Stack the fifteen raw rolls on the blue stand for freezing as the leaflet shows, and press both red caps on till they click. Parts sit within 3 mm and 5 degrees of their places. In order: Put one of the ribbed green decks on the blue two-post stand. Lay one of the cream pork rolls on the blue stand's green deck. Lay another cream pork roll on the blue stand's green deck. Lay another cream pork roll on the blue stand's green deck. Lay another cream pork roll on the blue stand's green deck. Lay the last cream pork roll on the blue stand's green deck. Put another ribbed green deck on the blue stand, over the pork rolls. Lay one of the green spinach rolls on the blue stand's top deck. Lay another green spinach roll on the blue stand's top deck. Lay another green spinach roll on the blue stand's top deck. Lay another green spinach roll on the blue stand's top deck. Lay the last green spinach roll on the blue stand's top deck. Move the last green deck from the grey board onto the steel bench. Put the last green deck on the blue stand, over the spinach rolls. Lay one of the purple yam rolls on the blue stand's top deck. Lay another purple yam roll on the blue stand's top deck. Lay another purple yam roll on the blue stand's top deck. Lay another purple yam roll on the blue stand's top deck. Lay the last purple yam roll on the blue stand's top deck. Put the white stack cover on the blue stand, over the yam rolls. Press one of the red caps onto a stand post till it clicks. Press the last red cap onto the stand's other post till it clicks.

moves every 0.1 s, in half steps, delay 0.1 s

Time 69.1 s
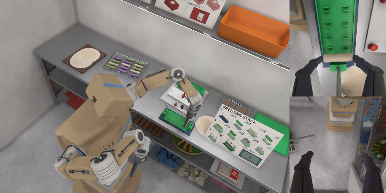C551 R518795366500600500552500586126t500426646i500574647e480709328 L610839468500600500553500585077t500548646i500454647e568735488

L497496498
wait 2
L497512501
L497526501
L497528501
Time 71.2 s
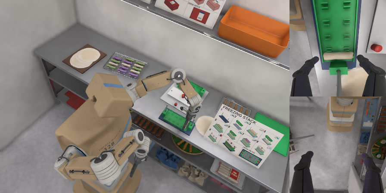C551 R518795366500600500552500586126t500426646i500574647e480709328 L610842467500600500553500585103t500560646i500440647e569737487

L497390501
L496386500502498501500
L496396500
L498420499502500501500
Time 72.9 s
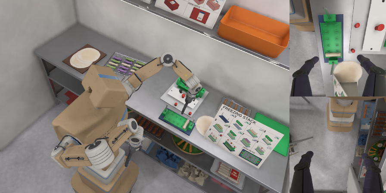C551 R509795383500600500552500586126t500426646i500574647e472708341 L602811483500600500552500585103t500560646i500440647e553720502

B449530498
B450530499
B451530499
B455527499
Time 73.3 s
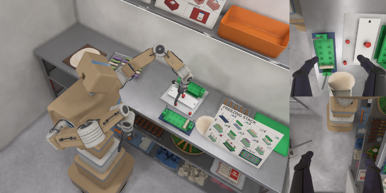C551 R498795404500600500552500585126t500426646i500574647e461708363 L590812504500600500553500585103t500560646i500440647e543720523

B463522499
B470518499
B479513499
B489507500
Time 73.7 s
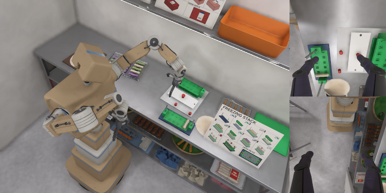C551 R489795419500600500553500585126t500426646i500574647e452709379 L583812519500600500553500585103t500560646i500440647e534720539

hold
hold
hold
hold
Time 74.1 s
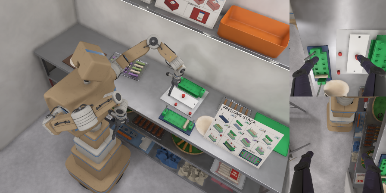C551 R489795420499600500553500585126t500426646i500574647e450709382 L582812520500600500553500585103t500560646i500440647e533720542

L491496507
L484498519500492500500
L474498536500482500500
L456498562500472500500
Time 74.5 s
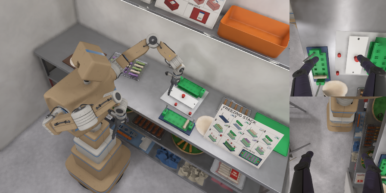C551 R489795421500600500553500585126t500426646i500574647e450708383 L580812524500600500550500587103t500560646i500440647e532720544

L443498585500464500500
L433500598500458500500
L431500601502456501500
L428502604502454501500e434516577
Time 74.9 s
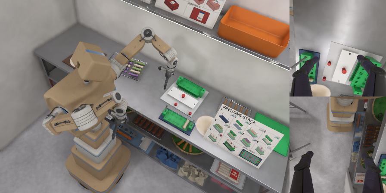C551 R489795421500600500553500585126t500426646i500574647e450709382 L569812542501600499525501597103t500560646i500440647e523722562

L429502605502454501500e429506562
L427500605502452501500e423500552
R497498498 L427500605502452501500
L428500606502452501500
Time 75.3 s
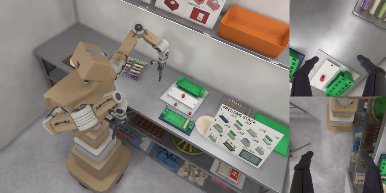C551 R489795421500600500553500585126t500426646i500574647e450709382 L555813563501600499491501600103t500560646i500440647e507725577

L431500606502454501500
L431500606502454501500
L429500605502454501500
L430500603501454503500
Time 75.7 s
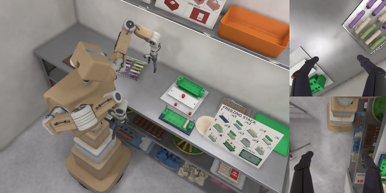C551 R489795421500600500553500585126t500426646i500574647e450709382 L540814586501600499458501591103t500560646i500440647e490723583

L430500603502454501500
L431506601502456501500
L433516598502456501500
L441542588502454501500
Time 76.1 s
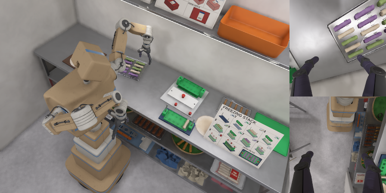C551 R489795421500600500553500585126t500426646i500574647e450709382 L526816608500600499430501572103t500560646i500440647e480724585

L451566571502454501500
L469580545502460501500
L484580523504466500500
L491562511504476500500
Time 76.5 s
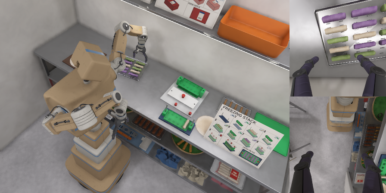C551 R489795421500600500553500585126t500426646i500574647e450709382 L517831622500600498411501546103t500560646i500440647e479733590

L495538504503484499500
L497522501
L498512499
L496504500500500500500
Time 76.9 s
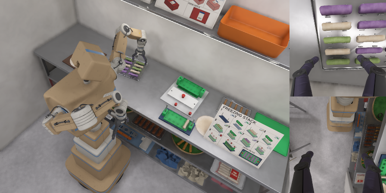C551 R489795421500600500553500585126t500426646i500574647e450709382 L517839623500600500407500537103t500560646i500440647e480740592

L498502499
hold
hold
L497496498
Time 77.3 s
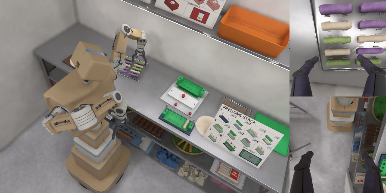C551 R489795421500600500553500585126t500426646i500574647e450709382 L517840623500600500407500537103t500560646i500440647e480741592

hold
L497498498t500495500i500504500
L498510499i500505501
L499524497t500496500i500504500
L498530496t500498500i500504500
L497528498t500499500i500501499
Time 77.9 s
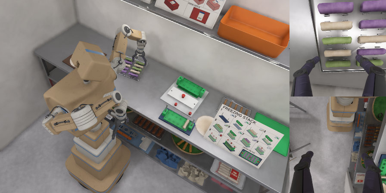C551 R489795421500600500553500585126t500426646i500574647e450709382 L517843623500600499407500537095t500556646i500444647e481743592

L497524498t500499500i500504500
L497518498t500501500i500499500
Lt500501500
L498500499
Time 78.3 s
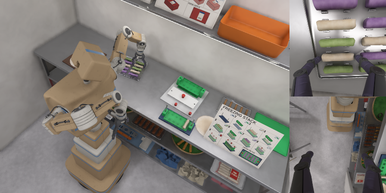C551 R489795421500600500553500585126t500426646i500574647e450709382 L517849622500600500407500537091t500555646i500447647e482746593

hold
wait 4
L496496500
hold
hold
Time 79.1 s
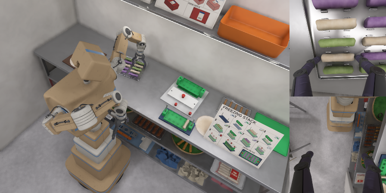C551 R489795421500600500553500585126t500426646i500574647e450709382 L517849622500600500407500537094t500556646i500445647e482746593

hold
L498498499t500494500i500504500
hold
Li500504500
Li500504500
Lt500501500i500503500
Lt500497500i500508500
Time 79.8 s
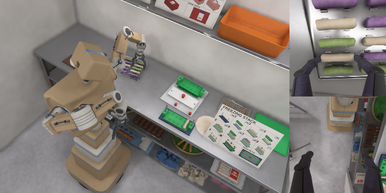C551 R489795421500600500553500585126t500426646i500574647e450709382 L517850623500600500407500537086t500551646i500449647e482746593

L497488498i500508500
L496476500t500493500i500509500
L496454500500504500500t500493500
L498428499500514500500t500493500i500508500
L503408490500526500500i500509500
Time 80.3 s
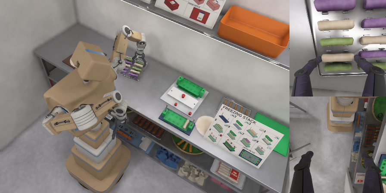C551 R489795421500600500553500585126t500426646i500574647e450709382 L517845623500600500407500538082t500550646i500451647e481743593

L512394472500538500500t500494500
L529410447500546500500
L548442419500550500500
L560468398498552499500
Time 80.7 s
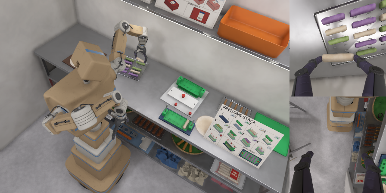C551 R489795421500600500553500585126t500426646i500574647e450709382 L520825617500600501420500560080t500549646i500452647e478730588

L564480391497552501500
L563482393497550501500t500494500i500509500
L563484393498550499500
L563484393498550499500
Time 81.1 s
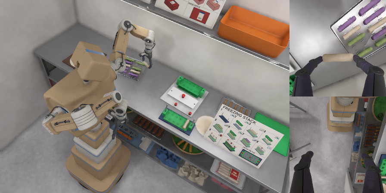C551 R489795421500600500553500585126t500426646i500574647e450709382 L534820595500600501448499585078t500548646i500453647e485726586

L561484392500548500500
L561484392498548499500
L563482393498550499500t500494500e579508472
L564482394498550499500e584502459
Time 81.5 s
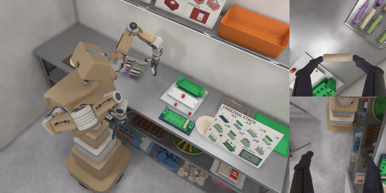C551 R489795421500600500553500585126t500426646i500574647e450709382 L548818572500600501482499598077t500547646i500454647e498727582

L564484391498550499500e586498448
L565482390498550499500e583488433
L567480391498550499500t500496500i500507500e576476417
L561482397498548499500t500497500i500505500e567472409
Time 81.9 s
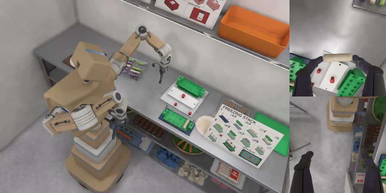C551 R489795421500600500553500585126t500426646i500574647e450709382 L562815550500600501518499598075t500547646i500455647e516725572

L554484409497542498500t500498500i500504500e555482419
L542486425497534498500t500499500i500502500e541492434
L529490447497524498500
L514492471499514497500t500499500i500501500
